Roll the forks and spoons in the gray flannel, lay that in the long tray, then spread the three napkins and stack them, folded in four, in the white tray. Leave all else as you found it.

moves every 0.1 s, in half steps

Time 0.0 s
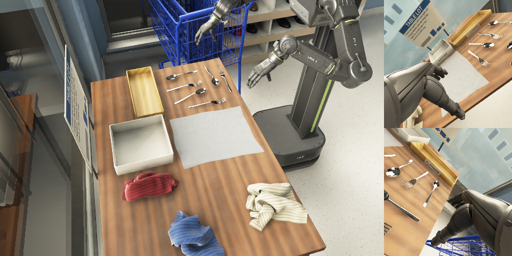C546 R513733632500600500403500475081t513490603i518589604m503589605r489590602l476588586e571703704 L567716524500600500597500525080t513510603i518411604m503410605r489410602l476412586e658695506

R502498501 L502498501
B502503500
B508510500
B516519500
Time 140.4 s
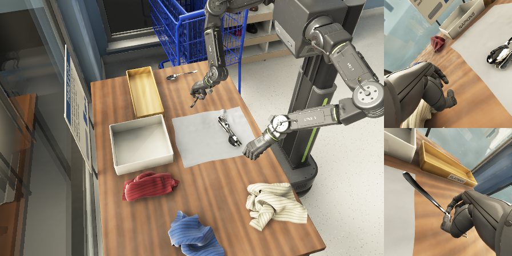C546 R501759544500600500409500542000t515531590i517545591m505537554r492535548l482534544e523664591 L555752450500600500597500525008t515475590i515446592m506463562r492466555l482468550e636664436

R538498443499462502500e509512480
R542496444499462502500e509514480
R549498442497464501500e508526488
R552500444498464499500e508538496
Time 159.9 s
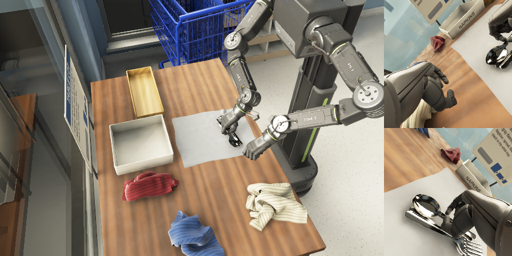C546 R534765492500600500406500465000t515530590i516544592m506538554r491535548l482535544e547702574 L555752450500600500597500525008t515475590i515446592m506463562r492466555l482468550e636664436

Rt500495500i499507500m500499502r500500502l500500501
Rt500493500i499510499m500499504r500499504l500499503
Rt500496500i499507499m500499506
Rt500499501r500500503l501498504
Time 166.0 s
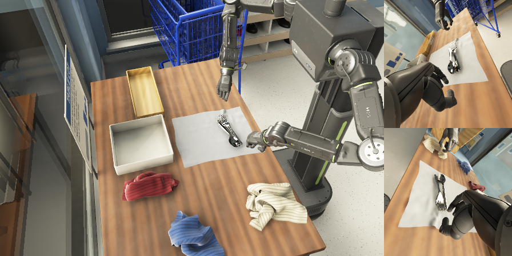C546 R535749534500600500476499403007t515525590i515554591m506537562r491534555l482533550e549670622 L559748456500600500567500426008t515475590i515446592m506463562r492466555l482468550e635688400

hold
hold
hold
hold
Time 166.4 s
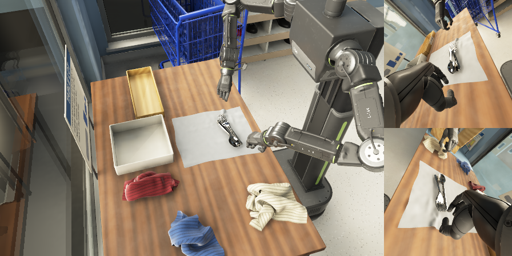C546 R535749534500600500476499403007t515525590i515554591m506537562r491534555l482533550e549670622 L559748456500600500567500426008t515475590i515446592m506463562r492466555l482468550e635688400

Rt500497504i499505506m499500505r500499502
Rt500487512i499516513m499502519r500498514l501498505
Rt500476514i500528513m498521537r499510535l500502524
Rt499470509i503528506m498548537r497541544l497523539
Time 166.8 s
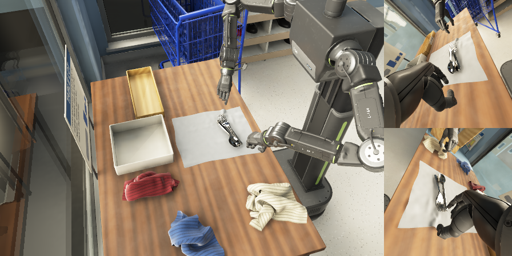C546 R535749534500600500476500403041t515508604i514577606m504546592r491536581l483531565e549670622 L559748456500600500567500426008t515475590i515446592m506463562r492466555l482468550e635688400

Rt499476502i504516500m499550522r498553532l494548533
Rt498487498i503507498m500528507r499545511l494550513
Rm500513499r501519500l497531497
Rm500505499r500509498l499514494
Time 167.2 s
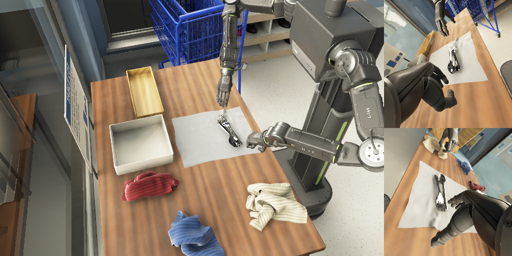C546 R535749534500600500476499403081t513490603i517586605m503587606r490586603l477582589e549670622 L559748456500600500567500426008t515475590i515446592m506463562r492466555l482468550e635688400

Rl500506497
Rl499506497 Lt500502503i500497504m499500503
Rr500501500 Lt500510510i499487511m499497517r499502510l501501504
Lt500522514i501475513m498479536r498492532l501500520
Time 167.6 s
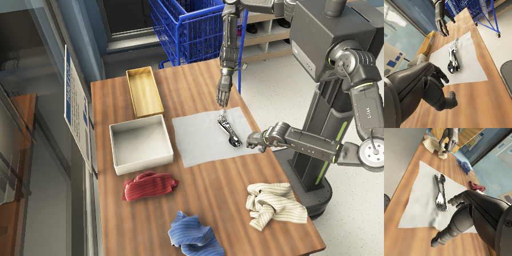C546 R535749534500600500476499403081t513489603i517586605m503589605r489590602l476588586e549670622 L559748456500600500567500426018t515481597i514437600m505463573r492468561l482469552e635688400

Lt499529510i502473508m498459538r496466545l498481538
Lt498524503i504479501m499452524r498446535l493452534
Lm500470507r499452515l493449516
Lt499506498m500483500r501478501l496463498
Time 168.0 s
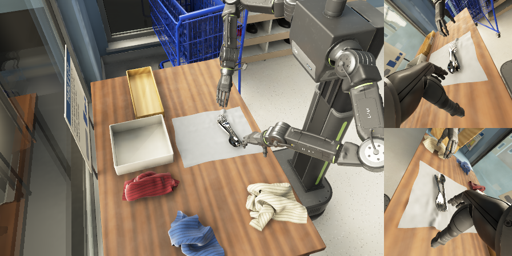C546 R535749534500600500476500403081t512489603i517586605m503589605r489590602l476588586e549670622 L559748456500600500567500426080t513508604i517412604m503416605r489416604l476423590e635688400

Lr501490498l500486495
Lt500502500
Lr500496499l500497498
Ll500498499
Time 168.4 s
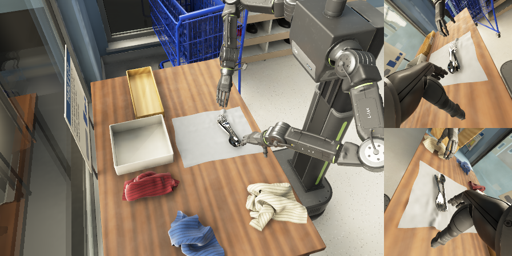C546 R535749534500600500476500403081t512489603i517587605m503589605r489590602l476588586e549670622 L559748456500600500567500426080t513511603i518411604m503410605r490410602l476413586e635688400

Ll500499500
Rt500508501i500498500m500496500r500496500l500497501 Lt500492501i500503501m500504500r500503500l500502501
R506502502500498500500t500514501i500492500m500491500r500491500l501493504 L504502506500502500500t500488501i500509501m500509500r500509500l500506503
R512506502500494500500t500516501i500490500m500488500r500488500l501492504 L507506511500506500500t500487501i500512501m500512500r500512500l500508504
R520512502500488500500t500513500m500488500r500488500 L512514521500510500500t500487500i500511500m500512500r500512500
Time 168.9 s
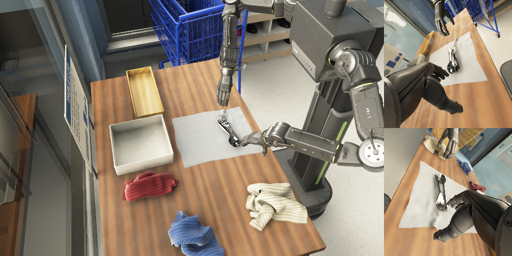C546 R535750534500600500477500403065t512502604i517578606m503581605r489581602l477582589e549670622 L559748457500600500567500425067t513500604i518420606m503419605r490418602l476418589e635689400

R528520505500484500500t500513500i501492499m500488500r500488500l500493503 L518522529500516500500t500488500i500510500m500512500r500512500l501507503
R535526507500480500500t500514500i501489500m500488500r500488500l500491502 L521528538500520500500t500488500i500511500m500512500r500512500l501509502
R540530507500476500500t500514500i500488500m500488500r500488500l500490501 L524532544500524500500t500487500i500511500m500512500r500512500l500510501
R544532506500474500500t500511500i500488500m500488500r500488500l500489500 L525534546500526500500t500488500i500511500m500512500r500512500l500512500
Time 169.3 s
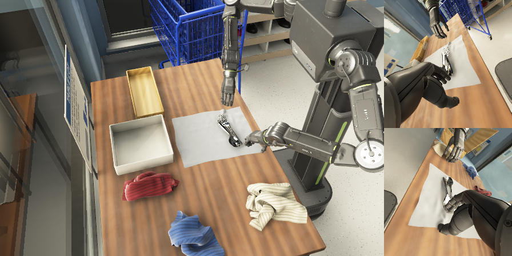C546 R540754535500600500488500401036t512518604i518566605m503566605r489566602l477571592e549671621 L562753462500600500559500419039t513485605i518434606m503434605r490433602l477429592e634692402

R544530506500474500500t500503500i500488500m500489500r500489500l500489500 L526536549500526500500t500491500i500512500m500512500r500512500l500511500
R542530506500476500500t500502500i500495500m500495500r500495500l500489500 L525536544499524502500t500498499i500503499m500501499r500506500l500509500
R538530506500478500500t500499500i500498500m500498500r500496500l500494500 L524534542499522502500t500501500i500503500m500501500r500501500l500501500
R532530506500482500500t501505499i500498499l500496500 L520530534500518500500t500501500i500502500m500501500r500502500l500504500
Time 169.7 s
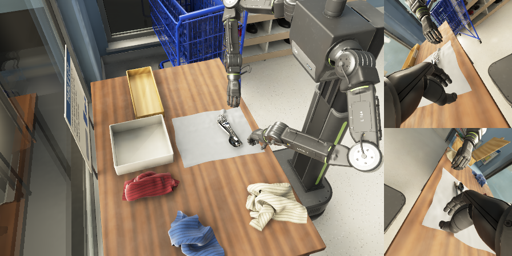C546 R547759536499600499502499400022t512522604i518557605m503557605r489557602l477559592e547672619 L566759470500600500546500411024t513478604i518442605m503441605r490443602l477440592e632697405

R526526504500488500500t500501500i500498500m500498500 L515528524500512500500t500495499i500505499m500504500r500502500
R518524504t500502500i500498500m500499500 L510526516t500499500i500503500m500502500l500502500
R510522501t500505498i500496499m500498499 L508524509t500498500i500502500l500502500
R508522502502498501500t500501500i500499500m500499500 L506522506t500495499i500503500m500501500l500501500
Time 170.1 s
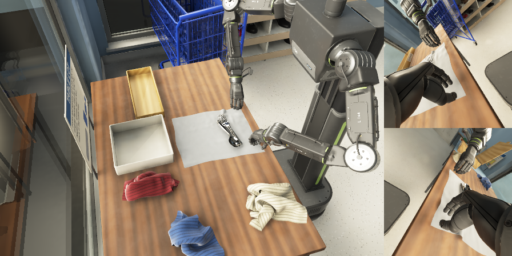C546 R550764537500600499507499400017t513525604i518554605m503556605r489555602l477557592e547674618 L568764473500600500542500409019t513477604i518446605m503444605r490445602l477442592e631700407

R506522502t500498500 L507522504t500499500i500501500m501500500
R506520502t500497501 L505520504t500496499i500502499m500502500
R506518502500500500500i500501500 L505516504t500502501i500498500m500501500
R504512501 L503512503
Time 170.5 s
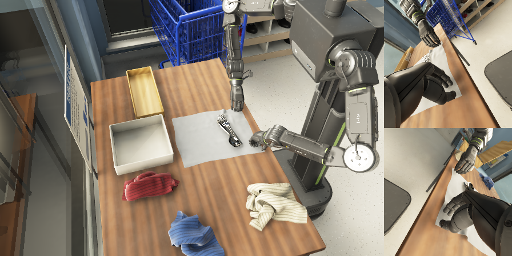C546 R551767537500600500508500400018t513524604i518554605m503555605r489555602l477557592e547676617 L568767474500600500542500409014t513474604i517448605m503445605r490445602l477443592e632702408

R504508501 L503508503
hold
hold
Rr500499500 Lt500499500l500501500
Rt500504500i500496500m500495500r500495500l500495500 Lt500495500i500504500m500504500r500505500l500505500
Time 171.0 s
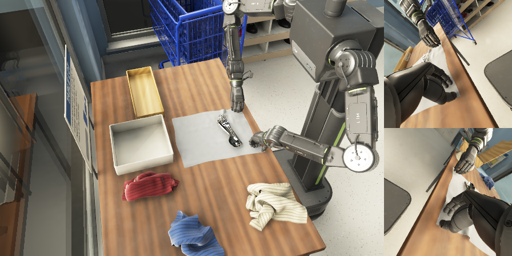C546 R551768537499600500508500400018t513524604i518555605m503555605r489555602l477557592e547677617 L569768474500600500542500409017t513476604i517446605m503445605r490445602l477443592e632702408

hold
Rt500504500i500496500m500495500r500495500l500495500 Lt500495500i500504500m500505500r500505500l500506500
Rt500504500i500496500m500495500r500495500l500495500 Lt500495500i500505500m500505500r500505500l500506500
Rt500504500i500495500m500495500r500495500l500495500 Lt500495500m500505500r500505500l500506500
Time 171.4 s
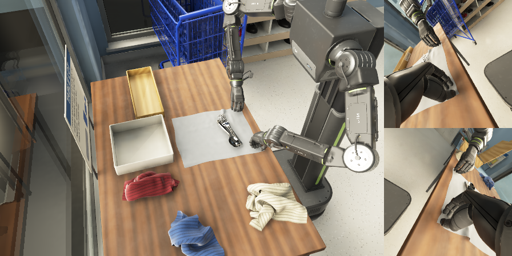C546 R551768537500600500508500400009t513528604i518551605m503549605r489549602l477551592e547677617 L569768474500600500542500409007t513470605i518450605m503451605r490451602l476450592e632702408

Rt500504500i500495500m500495500r500495500l500495500 Lt500495500i500505500m500505500r500505500l501506500
R502502501t500504500i500494500m500495500r500494500l500495500 Lt500495500i500507500m500505500r500505500l501506500
Rt500504500i500493499m500495500r500494500l500495500 Lt500495500i500507499m500505500r500505500l500506500
Rt500504500i500492499m500494500r500494500l501494500 Lt500494500i500509498m500505500r500506500
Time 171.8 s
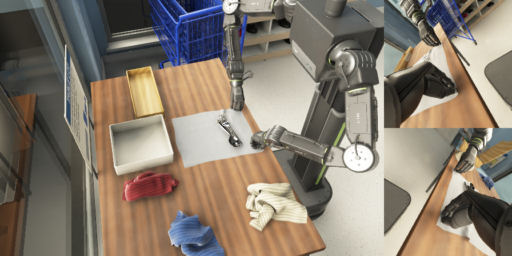C546 R551768536500600500508500400000t513533604i518547606m503543606r489542603l476545592e547677617 L569768474500600500542500409000t513465605i518453607m503457605r490457602l477458592e632702408

Rt500505500i500496499m500495500 Lt500494499i500507498m500505500
Rt500505500 Lt501494498m500501499
Rt500506500 Lt501488496i499509497m500504498
Ri499495498m500498499 Lt502484495i498511496m501505498
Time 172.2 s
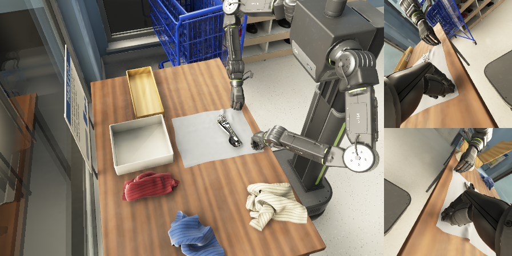C546 R551768536499600500508500400000t512535605i518543606m503539606r489538603l477540592e547677617 L569768474500600500542500409000t512463605i518457606m503459605r490461602l476460592e632702408

Rt501509496i499493497m501497498
Rt502515495i499490496m501496498
Rt502516494i499490496m501496498
Lt503484494
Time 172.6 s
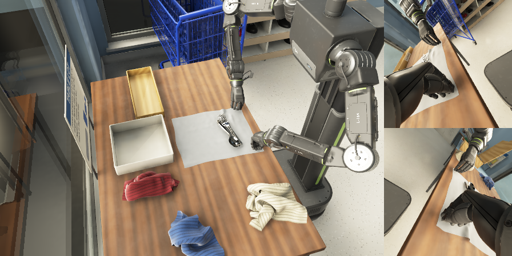C546 R551768537500600500508500400000t512536605i519541605m504538605r489538602l477540592e547677617 L569768474500600500542500409000t512462605i517458606m504461605r490462602l476460592e632702408

hold
hold
R500498500 L500498500
R498494499 L500494500
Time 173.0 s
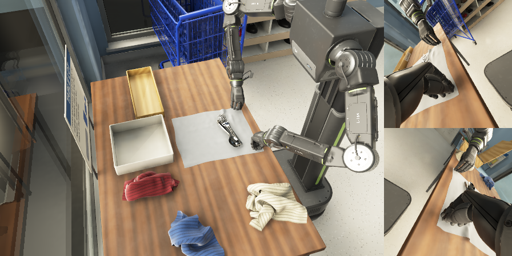C546 R551768537500600500508500400000t512537605i519540605m504538605r489538602l477540592e547677617 L569768474500600500542500409000t512462605i517457606m504461605r490462602l476460592e632702408

R498490499 L498488499
R498484499 L498482499
R498480499 L498480499
R498478499 L497478501
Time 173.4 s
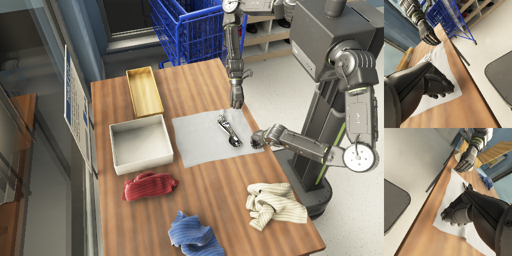C546 R550765536499600500508500400000t512537605i519540605m504538605r489538602l477540592e547676617 L568765474500600500542500409000t512462605i517457606m504461606r490462602l476460592e631702408

R496478499t501501500i499500500m500501500r500502500 L496478501t501499500i501501500m499497500r500497500l500499500
R498482499t501500500i499501501m500504500r500504500l500504500 L496480501t501501500r500496500l501496500
R499484497t500501499 L498486499m500498500
R501490498 L500490500m500499500
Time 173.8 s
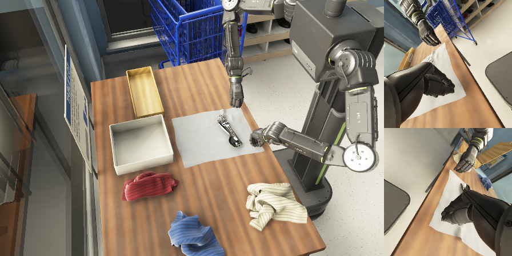C546 R550763536500600500508500400000t513536605i518544606m504541605r489541602l477543592e546673618 L567763474500600500542500409000t512463605i518456606m503459605r490458602l477457592e631701407

Rt500505498i499496499m500500499
Rt501508497i499494498m500499499 Lt500498499i499503499
hold
Lt501497499m500500499
Lt501496499i500504499
Lt501495498
Rm500499500 Lt501494498i499505498m500501500
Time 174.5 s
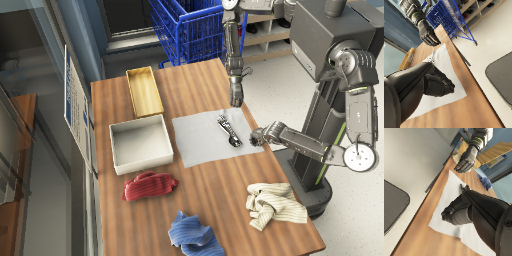C546 R550762536500600500508500400000t512538604i518544606m504541605r489542602l477544592e546673618 L567762474500600500542500409000t512463605i518457606m503459604r490458602l477456592e631700407

Lt501495498
Rt501501499i500499499m500504500r500505500l499504501 L501500503t501501500i500499500m500496501r499496501l499496501
R503500499498500499500t500487501i500512502m499515502r500512501l498511502 L501502504502502501500t501514501i500486502m499485502r499484501l498489501
R506504496498498499500t500476501i500522500m500522501r499521501l499524500 L502504507t501522500i501477501m499476501r500476500l499480501
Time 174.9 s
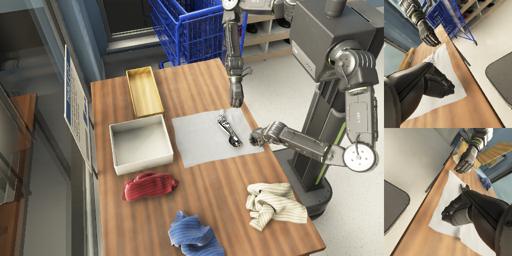C546 R550762536500600500508500400000t513535604i518546606m503546605r489547603l476548593e546673618 L567762474500600500542500409000t512467605i518457606m503454606r489452603l476452593e631701407

R509506492496496499500t500475500m500522500r500521500l500519500 L503506511504504501500t501523500i500476500m500477500l500479499
R509510490i500515498m500515499l501511499 L502508513504504501500t500516499i500484498r501490499
R510510489496496501500r501508499l501506499 L504510514504504501500i500491498m501494499r500495499l501492498
R508512490496496501500l501504499 L503512511
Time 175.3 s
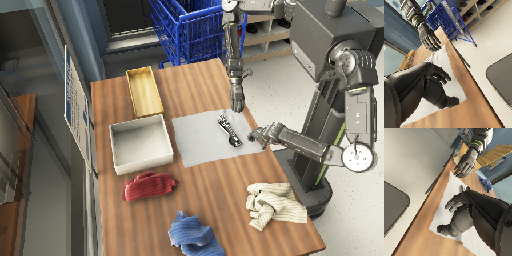C546 R551764534500600498510498401044t513511604i518568606m503568605r489567603l476567593e546674616 L567764476499600502540502408044t512489605i518433606m503432605r489433602l476431592e630702408

R506512494 L503514509502502501500
R505514497 L502514507501502503500r500499500
R503516499 L501516503
R502516501 L502516501
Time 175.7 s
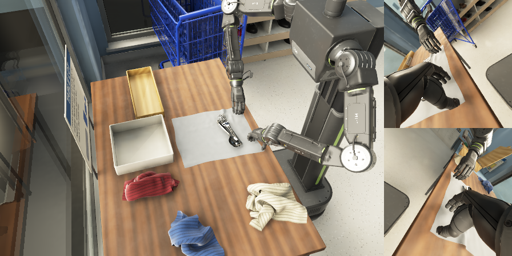C546 R551766534500600497511497401046t512510604i518569605m503569605r490569602l477570592e545676615 L567766477498600503538504408046t512490604i518431605m503432605r489431602l477430591e630703409

R502514501 L502516501500500500500
R502512501 L502512501
R502508501 L502508501
R502506501
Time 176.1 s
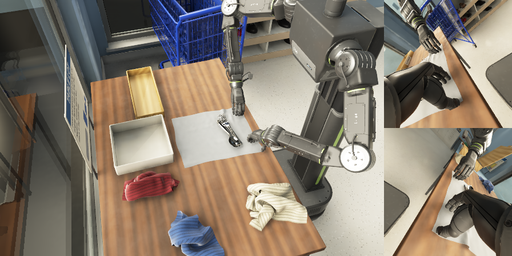C546 R551768533500600497511497401046t512510604i518569605m503569605r490569602l477570592e545677615 L567768477498600503538504408046t512490604i518431605m503432605r489431602l477430591e630704409

hold
Lt501500500
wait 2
Rt500505500i500495500m500495500r500495500l500497500 Lt501495500i500505500m500504500r500505500l500506500
Rt500506500l500496500 Lm500505500
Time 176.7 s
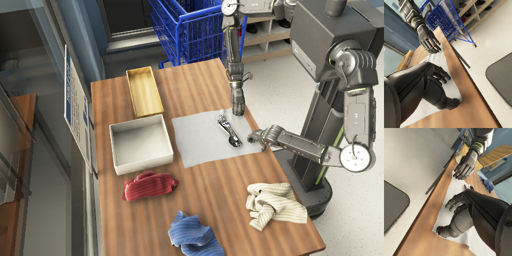C546 R551768533500600497511497401045t512510604i518568605m503568605r490568602l477570592e545678614 L567768477499600503538503408045t512490604i518432605m503432605r489432602l477431591e630704409

Ri500495500m500495500r500495500l500496500 Li500505500m500505500r500505500l500506500
Ri500495500m500495500r500494500l500496500 Lt500495500i500505500m500505500r500505500l500506500
Ri500495500m500495500r500494500l500496500 Li500505500m500505500r500505500l500506500
Ri500495500m500495500r500494500l500496500 Lt500495500i500505500m500505500r500505500l500506500
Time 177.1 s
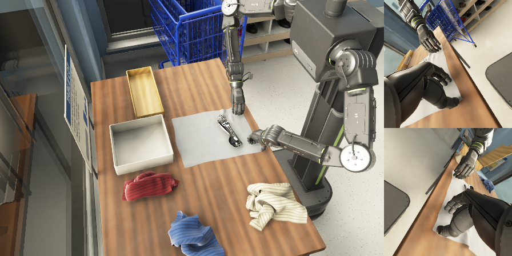C546 R551768534500600497511497401037t512512604i518561605m503561605r490560603l477564592e545677614 L567768477499600503538503408036t512488604i518439605m503439605r489439602l476439591e630704409

Rt500500501i500495500m500495500r500494500l500496500 Li500505500m500505500r500505500l501506500
Ri500495500m500495500r500494500l500496500 Lt501495500i500505500m500505500r500505500l501505500
Ri500495500m500495500r500494500l500496500 Lt501495500i500505500m500505500r500505500l500505500
Ri500495500m500495500r500494500l500495500 Lt501494500i500505500m500505500r500505500l500504500
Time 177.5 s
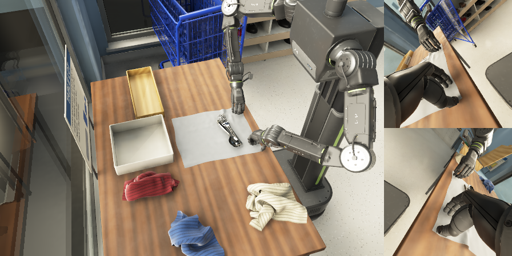C546 R551768533500600497511497401031t512511605i518555605m503555605r490553603l477559592e545677614 L567768477499600503538503408028t512486604i518445605m503445605r489445602l477446591e630704409

Rt500501500i500495500m500495500r500494500l500495500 Li500505500m500505500r500505500l500504500
Ri500494500m500495500r500494500l500494500 Lt500494500i500505500m500505500r500505500l500504500
Ri500494500m500495500r500494499l500494500 Lt500494500i500505500m500505500r500505500l500504500
Ri500494500m500495500r500494499l500494500 Lt500494500i500505500m500505500r500506500l500504500
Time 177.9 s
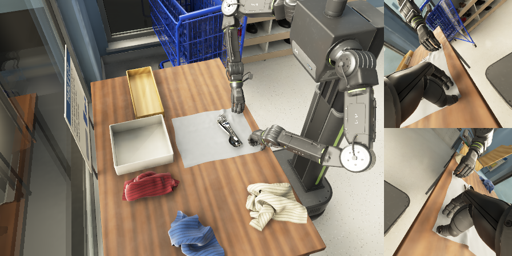C546 R551768533500600497511497401025t512511605i518548606m503549605r490546602l476552592e545677614 L567768477499600503538503408018t512482605i518451605m503451605r489451602l477451591e630704409

Ri500494500m500494500r500494500l501494500 Lt500493500i500505500m500505500r500506500l500504500
Ri500494499m500494500r500495500l501494500 Lt500493500i500505500m500505500r500506500l500505500
Ri499493498m500494500r500496500l500494500 Lt500492500i500506500m500505500r500506500l500505500
Rm500494500l500494500 Lt501492500i500506499m500505500r500505500l500505500
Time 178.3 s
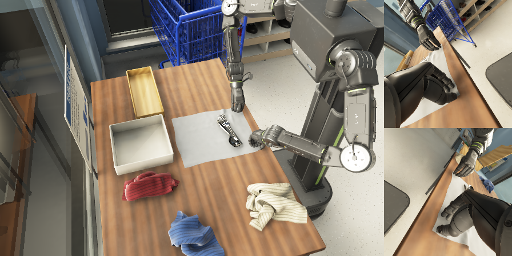C546 R551768533500600497511497401017t512511605i518541605m503542606r490539602l477545592e545677614 L567768477499600503538503408007t512477605i518457606m503457605r489459603l476457592e630704409

Rt501511499i499498499m500499499l500495499 Lt501492500m500505500
Rt501517498i500497499m500499498 Lt501492500i500503499
Rt501519497i500496498m500499498 Lt500492499l501501500
Rt501515497i500495498m500497499 Lt500491499
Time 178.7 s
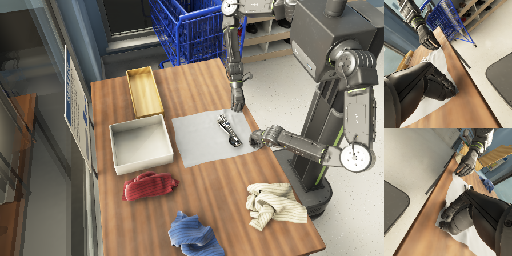C546 R551768534500600497511497401001t513524603i517537603m503539604r490538602l477540591e545678614 L567768477498600503538503408000t512470605i518461605m503462606r489462603l476460592e630704409

Lt500491499
Rt501505499
Rt501506499m501498500 Lt501491499
Lt501491497i499504498m500502499
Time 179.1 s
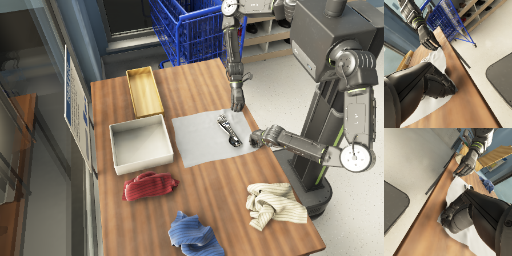C546 R551768533500600497511497401000t513528603i518536603m503537604r490538602l477540591e545678614 L567768477498600503538503408000t512467606i519460605m503462606r489462603l477460592e630704409

Lt502487495i498507497m501503498
Lt502484495i498508497m501504498
Rt501506499 Lt502485495
hold
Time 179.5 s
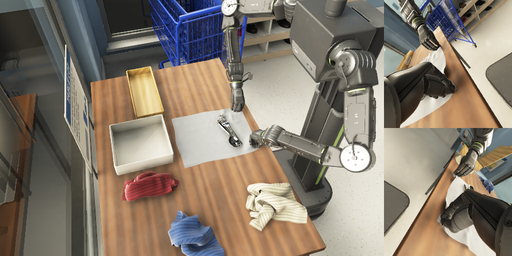C546 R551768533500600497511497401000t513529603i518536603m504536604r490538602l477540591e545678614 L567768477498600503538504408000t511464605i517459605m504462606r489462603l477460592e630704409

hold
Ri499496498
hold
Rt501506498
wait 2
Ri499497499l500500501 Lm500502498
Rt501500500i500505501m499507501r499507501l497507502 Lt502496498i500499500m499494500r499493501l497493502
Rt500489501i501519503m499519502r499517502l497519502 Lt501513500i501483502m499480501r499482501l497480502
Rt500482501i501529502m499527501r498529501l500525500 Lt502521500i501474501m499472501r499470501l499474501
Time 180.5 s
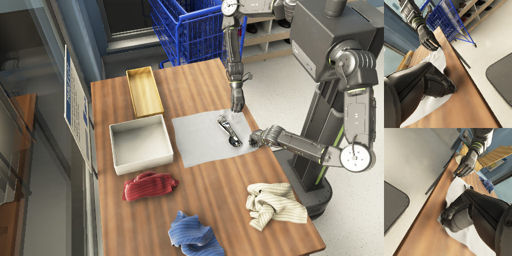C546 R551768533500600497511497401000t513529603i518538604m504539604r489542603l475544593e545678614 L567768477498600503538504408000t511465605i517458605m503459605r489458603l475457593e630704409

Rt500480502i500526501m500528501r500521500l503523499 L502504501t502525500i501477500m500479500r501477499
Rt500486501i499526499m501521499r502510498l503513498 Lt501525498i500479497m501483498
Rt500495500i498520497m501513498r502506498l502506499 Lt500522498i499490498r501495498l502494498
Rt500496500i499510498m500503499 Lt500518498i499497500m500496500l502495498
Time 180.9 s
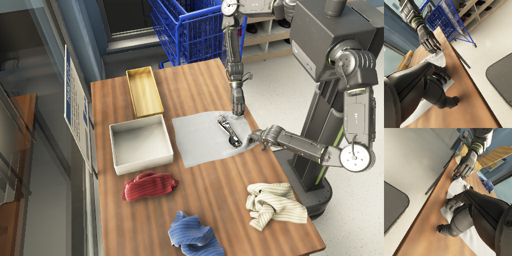C546 R551768533500600497511497401046t513512604i517571605m504571605r490566602l477569592e545678614 L567768477498600503538503408046t513490604i518430604m503431604r489432602l476433593e630704409

Rt499496500i500499501m500498501 Lt500512499i500501501m500500501
Rt499496500i501494502m500496501 Lt500506499
Rt499496500 Lt499502500
Rt499495500 Lt499498500i500501500m500502500
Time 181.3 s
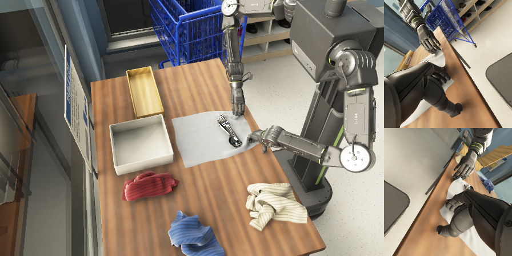C546 R551768533500600497511497401045t513512604i518570605m504569605r490569602l477570592e545678614 L567768477498600503538504408057t513500602i518431605m503430605r489431602l477429591e630704409

Lt500491501
Lt500490501
Rt499495501 Lt500490501
Lt500490501
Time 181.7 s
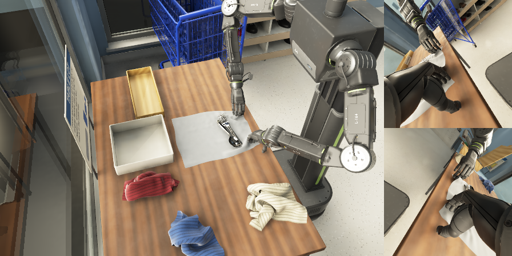C546 R551768533500600497511497401045t513511604i518569605m504569605r490569602l477570592e545678614 L567768477499600503538503408050t513495604i518431605m503432605r489431602l477429591e630704409

Rt499495501 Lt499491501
Lt499491501
Rt500494500 Lt499491500m500499500
Lt500491500
Lt500491500
Lt500491500
Rt499493500
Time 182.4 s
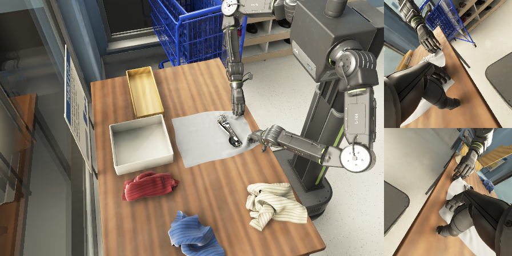C546 R551768533500600497511497401045t513511605i518569605m504569605r490569602l477570592e545678614 L567768477499600503538503408046t513490605i518431605m503431605r489431602l477429591e630704409

hold
Lt500492499
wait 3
R501506504500500500500 L501504504500500500500t500496500
R501506503503500499500t500494500 L499504504496500499500
R501506503504500499500 L498504506494500498500t500497500
